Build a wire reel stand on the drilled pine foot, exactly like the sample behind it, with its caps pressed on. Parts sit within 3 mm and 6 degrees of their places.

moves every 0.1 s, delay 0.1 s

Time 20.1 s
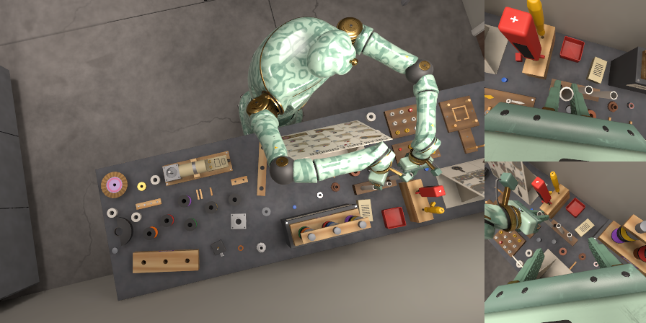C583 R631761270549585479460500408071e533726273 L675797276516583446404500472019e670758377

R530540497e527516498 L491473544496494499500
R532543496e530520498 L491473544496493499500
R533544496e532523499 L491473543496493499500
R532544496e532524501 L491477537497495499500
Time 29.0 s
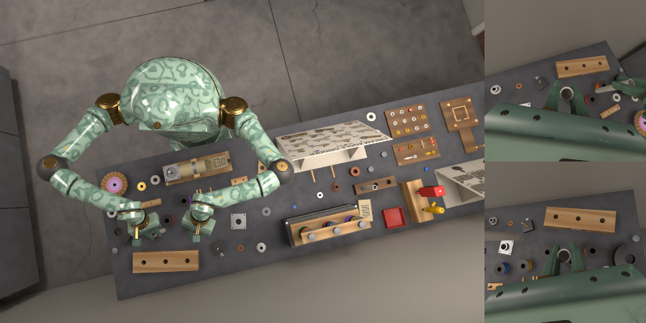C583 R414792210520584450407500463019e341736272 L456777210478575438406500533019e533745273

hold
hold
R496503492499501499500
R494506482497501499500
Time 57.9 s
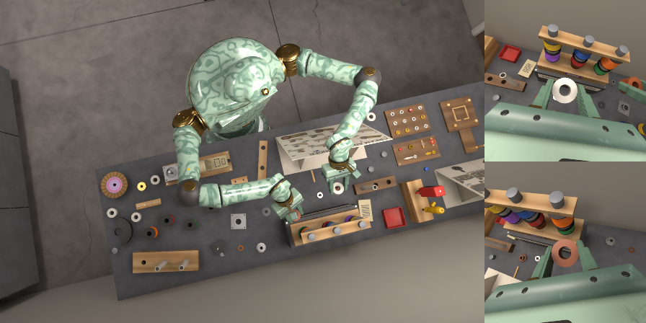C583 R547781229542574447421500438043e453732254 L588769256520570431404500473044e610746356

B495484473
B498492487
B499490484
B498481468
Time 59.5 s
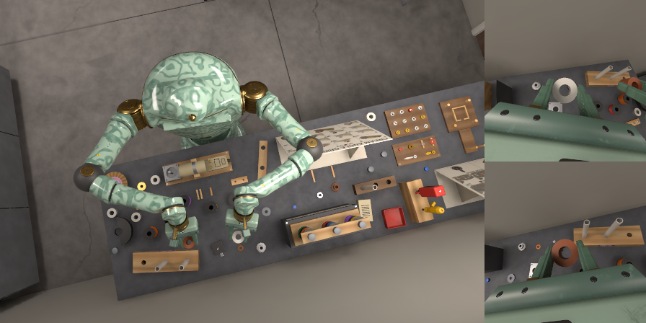C583 R444781202514574435402500478043e369732265 L492770209488570429401500517044e554746291

B505470449
B504478462
B502488480
hold
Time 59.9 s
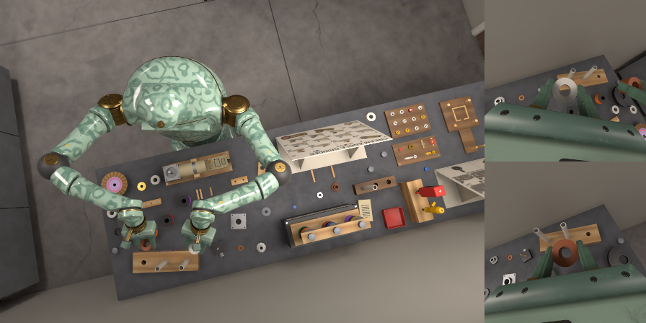C583 R406781201505574433400501493043e342732274 L455769200478570432405501532044e530746271

hold
hold
hold
hold
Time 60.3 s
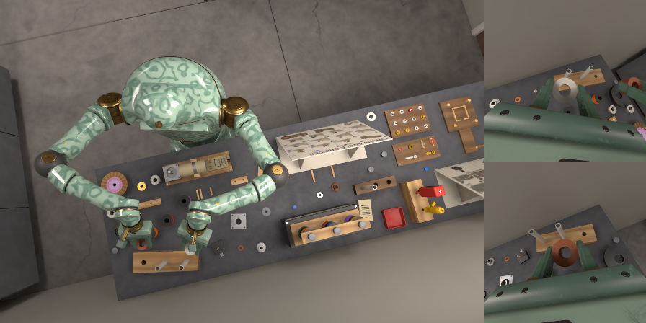C583 R405781201504574433400500494043e341732275 L453769200476569432405500533044e528746270

hold
hold
hold
hold
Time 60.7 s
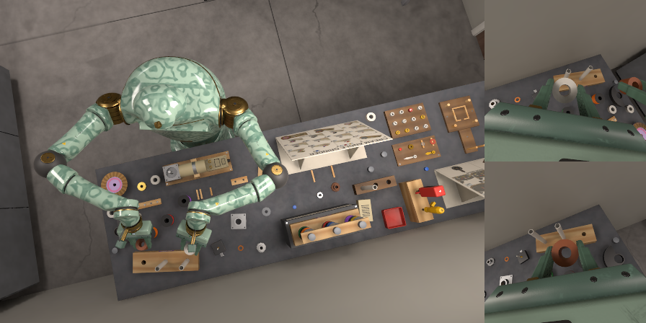C583 R404781201504574433400500494043e341732275 L453769200477569432405500533044e528746270

R505511491
R511522482
R514527478
R513527478
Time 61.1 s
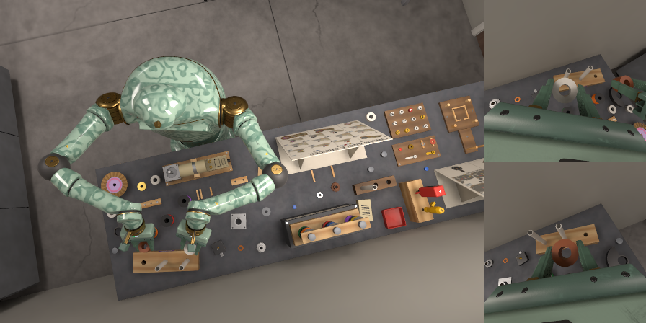C583 R407786197504575433400500494043e344735272 L453769200477569432405500533044e528746270

R512526479499499500500
R512524481
R509517487
R504508494
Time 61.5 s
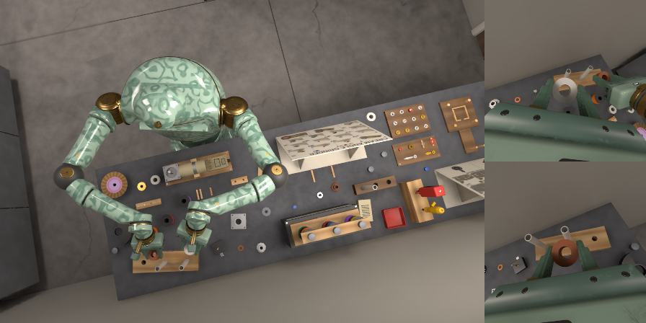C583 R412798188504574433400500493043e351744265 L453769200477569432405500533044e528746270

R501502499
hold
R500499500
hold
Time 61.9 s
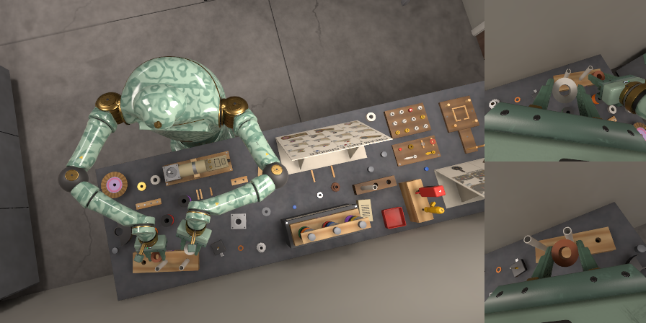C583 R414800186504574433400500493043e353746264 L453769200477569432405500533044e528746270

hold
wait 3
R499499501
hold
hold
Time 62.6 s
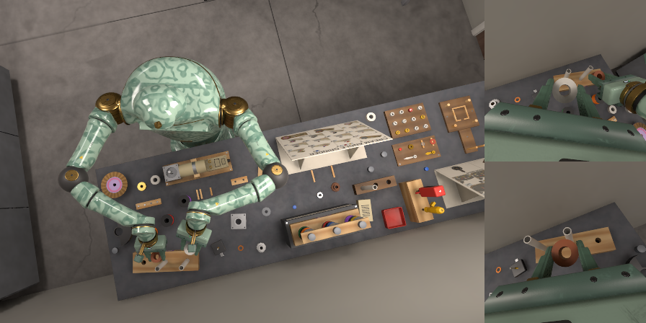C583 R413800186504574433400500493043e353746264 L453769200477569432405500533044e528746270

hold
R498501489496500499500
R496503478493500499500
R496504474491500499500
R497503476491500499500e504510496
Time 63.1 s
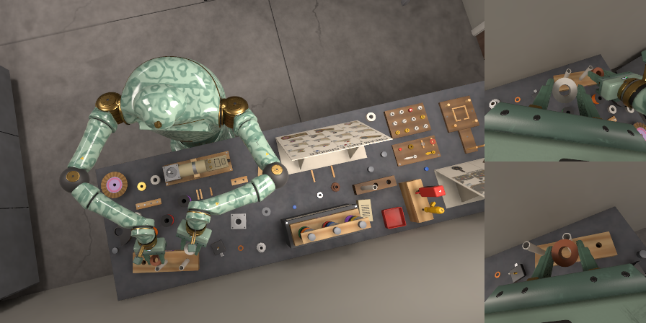C583 R412801181505571430400500493043e353748263 L453769200477569432405500533044e528746270

R498504485494500500500e504507497
R500504494e502504499
R500503498
R500501497501500500500
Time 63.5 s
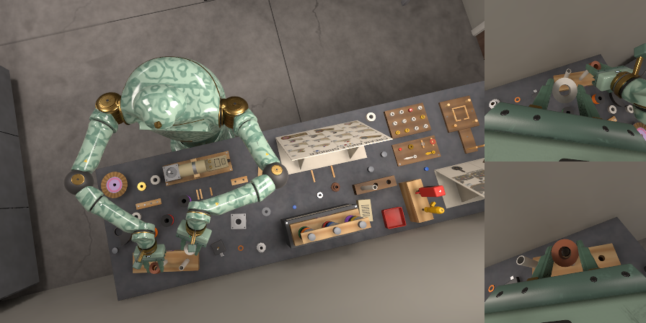C583 R412803174505565424400500493043e355752262 L453769200477569432405500533044e528746270

R500502498505500500500
R500503499510500500500
R501503500513500501500
R501504501515500501500
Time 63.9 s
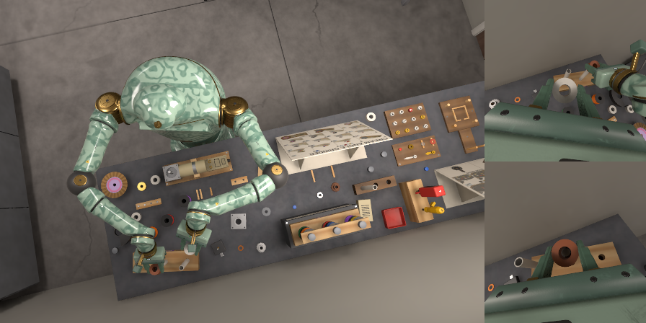C583 R411804173505570429400500493043e357753261 L453770200477569432405500533044e528746270

R501505501514500501500
R500505500512500500500
R500502500507500500500
hold
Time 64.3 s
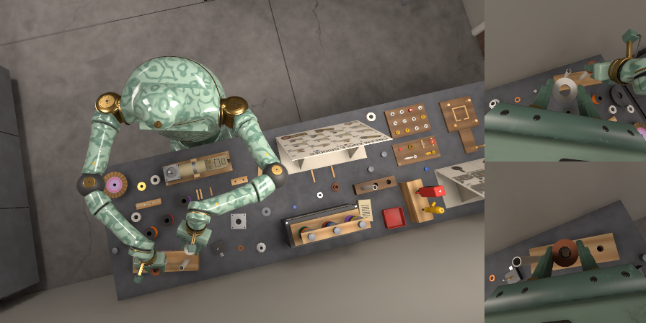C583 R412807173504584445400500494043e365756259 L453769200477569432405500533044e528746270

R500499501
R500499501500500500500
hold
hold
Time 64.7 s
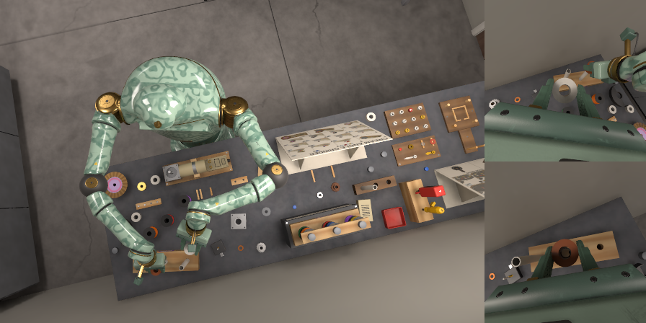C583 R412807173504585447400500493043e366756259 L453769200477569432405500533044e528746270

R500509501
R500520501
R500529501
R500534501e499514498
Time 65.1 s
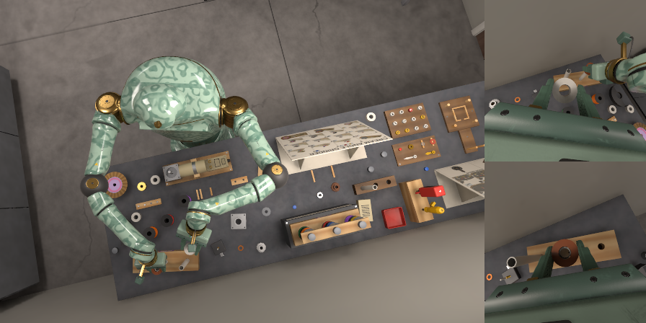C583 R412812173504585447400500493043e365758259 L453769200477569432405500533044e528746270

R500537501e501515498
R500536500e503518498
R500534500e503519498
R500529501e502516499
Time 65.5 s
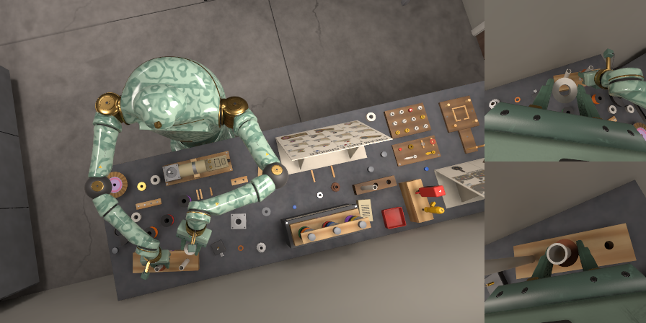C583 R412827173504585447400500493043e366766258 L453769200477569432405500533044e528746270

R500520501
R500509501
R500503501
hold
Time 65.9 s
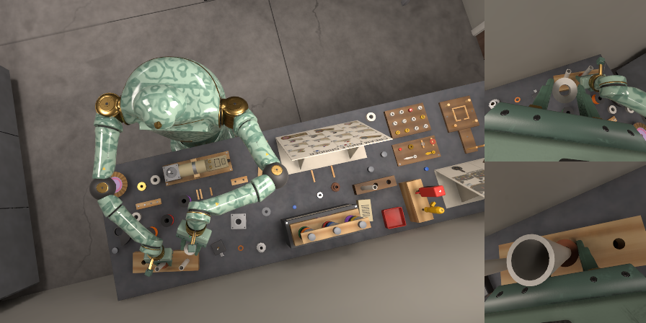C583 R412837173504585447400500493043e367771257 L453769200477569432405500533044e528746270

hold
R500501501500500500518 L495510496
R500500502 L490521490501500500500
R499495508 L486530485502500499500
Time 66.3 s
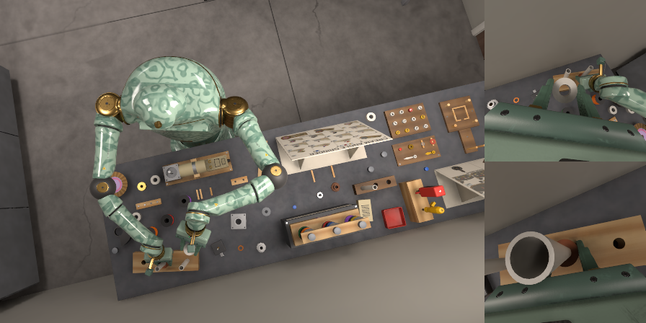C583 R412837173503585447400500493057e367771257 L452773199477570432405500533044e527747269

R498486516 L484535483502501499500
R498477528 L483538483502501499500
R498473535501499500513 L483537483502500499500
R499483536501497500500e477475508 L485532485501500500500
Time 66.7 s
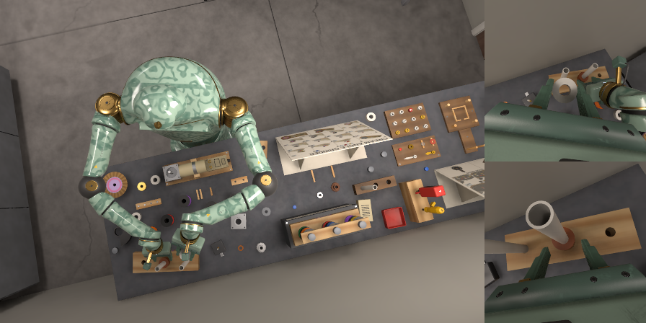C583 R411830182504584447400500493073e360764258 L445788191477573436406500533044e520754263

R500496535501494500500e479483508 L489525488501500500500
R502502540500490501500 L494516493
R502503547500488501500 L496508497
R502503552501488500500 L498502499
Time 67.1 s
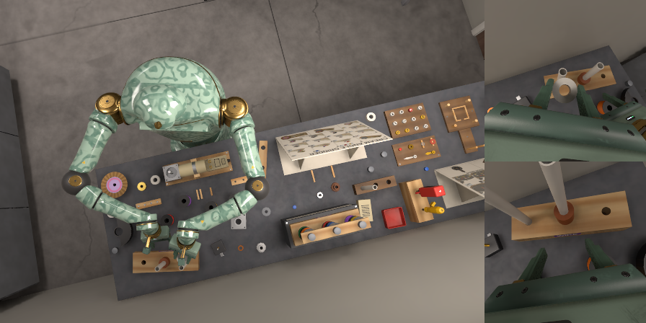C583 R411828198510584447402500482074e350756262 L441798186478574437406500533044e513760260

R502504551501488500500 L499500500
R502507543501490500500
R501508532501492500500
R501505519501495500500
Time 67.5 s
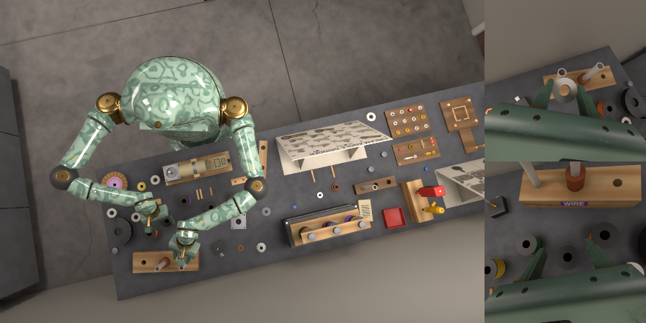C583 R412830218518585450406500466074e339755266 L440799186478574437406500533044e513761260

R500502508
R500501503
hold
hold
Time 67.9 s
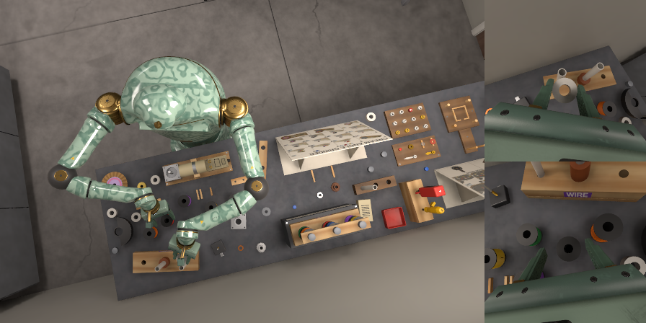C583 R412832222520585451407500464074e337755267 L440799185478574437406500533044e513761260

hold
L499502491497500501500
L498504481493501503500
L497505478491501504500
L497504480491500503500
